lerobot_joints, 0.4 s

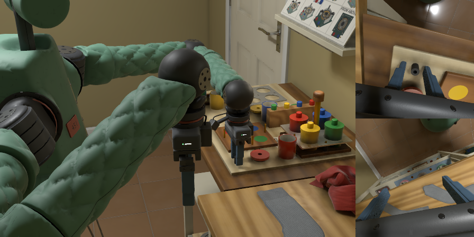R joints 115 86 -85 136 -67 109 -126, 447 -425 1124, 0 0 -100, 0 100 0, 110. L joints 80 43 -84 124 83 -93 92, 609 91 871, 0 0 -100, -20 98 0, 36. Torso joints 578. Base. Camera 436 -1180 1603, 0 91 -42, 100 -1 -4
{"right_j1.pos": 114.8, "right_j2.pos": 86.2, "right_j3.pos": -85.1, "right_j4.pos": 136.0, "right_j5.pos": -67.0, "right_j6.pos": 108.8, "right_j7.pos": -126.2, "right_grip.pos": 100, "left_j1.pos": 79.7, "left_j2.pos": 42.6, "left_j3.pos": -83.8, "left_j4.pos": 124.2, "left_j5.pos": 83.2, "left_j6.pos": -93.3, "left_j7.pos": 92.3, "left_grip.pos": 33, "t1.pos": 578.2, "forward.pos": 0.0, "left.pos": 0.0, "turn_left.pos": 0.0}

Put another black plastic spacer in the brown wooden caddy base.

{"right_j1.pos": 114.8, "right_j2.pos": 86.2, "right_j3.pos": -85.1, "right_j4.pos": 136.0, "right_j5.pos": -67.0, "right_j6.pos": 108.8, "right_j7.pos": -126.2, "right_grip.pos": 100, "left_j1.pos": 79.7, "left_j2.pos": 42.5, "left_j3.pos": -83.8, "left_j4.pos": 124.1, "left_j5.pos": 83.2, "left_j6.pos": -93.3, "left_j7.pos": 92.2, "left_grip.pos": 7, "t1.pos": 578.2, "forward.pos": 0.0, "left.pos": 0.0, "turn_left.pos": 0.0}
